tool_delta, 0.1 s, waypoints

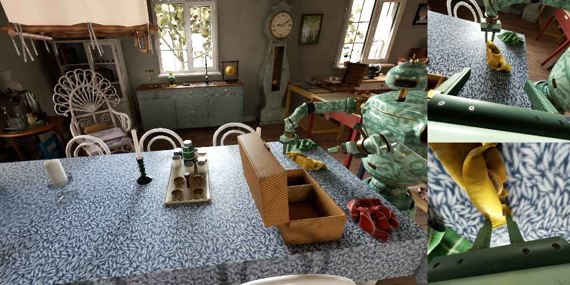R 468 670 1183, -1 100 0, -92 -1 -40, 30. L 581 460 817, -8 57 81, 100 1 10, 110. Base. Camera 683, -1 44 90, 100 3 0

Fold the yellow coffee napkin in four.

R500500500500500500501 L500500500500501499500 B500500500
